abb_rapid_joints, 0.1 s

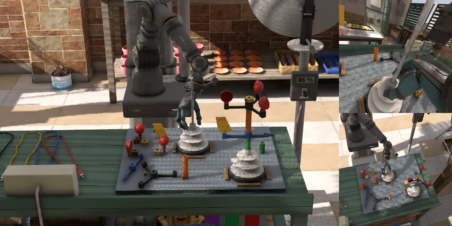R joints -18 22 19 105 -67 49 143, 530 191 970, 38 26 -89, 58 -82 1, 43, tips 13 12 105, 18 67 106, 3 67 105. Torso joints 531. Base. Camera 2282 200 1891, -89 -4 -45, -3 100 -3
MoveAbsJ [-17.9,21.6,18.6,105.1,-66.8,48.6,142.5], vmax, fine, tool0;
g_MoveTo 42.6;
Set_thumb [12.9,11.6,104.9];
Set_index [18.1,66.6,105.7];
Set_middle [3.0,67.0,105.5];
Set_torso [530.7];
Set_base [0.0,0.0,0.0];

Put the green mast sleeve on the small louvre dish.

MoveAbsJ [-17.3,17.6,19.1,108.5,-65.3,48.4,141.8], vmax, fine, tool0;
g_MoveTo 38.1;
Set_thumb [12.9,14.1,104.9];
Set_index [17.6,64.3,105.7];
Set_middle [4.0,64.3,105.5];
